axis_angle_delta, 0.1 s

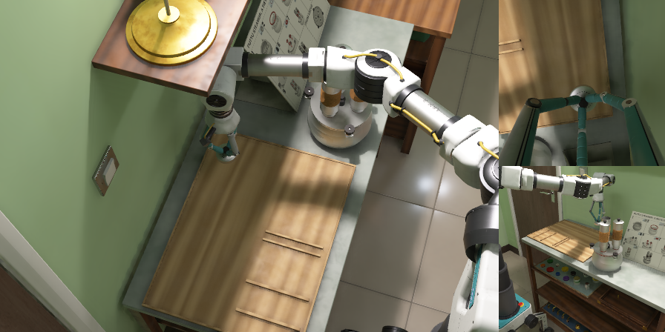R 664 -338 146, 1 0 -100, 75 -67 1, 11, tips 0 -9 199, 12 7 199, -11 7 199. Base. Camera 277 490 1747, 17 -44 -88, -96 -29 -4

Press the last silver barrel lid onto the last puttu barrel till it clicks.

position: -5.1 -4.5 5.9; rotation: 0.30 0.95 -0.05 0.7; gripper: 1.1; thumb: 0.0 1.6 -0.6; index: -2.4 -1.3 -1.1; middle: 2.5 -1.4 -1.1
base: 0.0 0.0 0.0
